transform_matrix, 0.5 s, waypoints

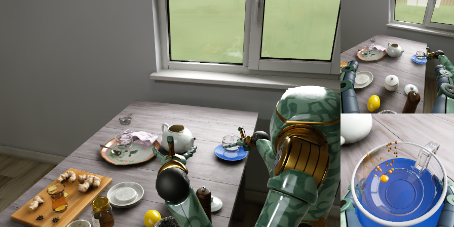R 287 -438 66, 72 -48 -50, -55 -84 1, 75, tips 0 -42 97, 0 44 96. L 333 159 375, 32 -94 -13, -95 -32 2, 83, tips 0 50 96, 0 -49 97. Camera 88 799 786, 33 -85 -41, -94 -35 -5
right matrix: 0.419 -0.549 0.723 0.287 -0.267 -0.836 -0.479 -0.438 0.868 0.008 -0.497 0.066; gripper: 0.075; thumb: 0.000 -0.042 0.097; index: 0.000 0.044 0.096
left matrix: 0.058 -0.946 0.318 0.333 -0.115 -0.322 -0.940 0.159 0.992 0.018 -0.128 0.375; gripper: 0.083; thumb: 0.000 0.050 0.096; index: 0.000 -0.049 0.097

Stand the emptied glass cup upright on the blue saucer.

right matrix: 0.419 -0.548 0.723 0.289 -0.267 -0.836 -0.479 -0.437 0.868 0.008 -0.497 0.067; gripper: 0.060; thumb: 0.000 0.004 0.089; index: 0.000 -0.020 0.064
left matrix: 0.057 -0.946 0.318 0.333 -0.116 -0.322 -0.940 0.158 0.992 0.017 -0.128 0.375
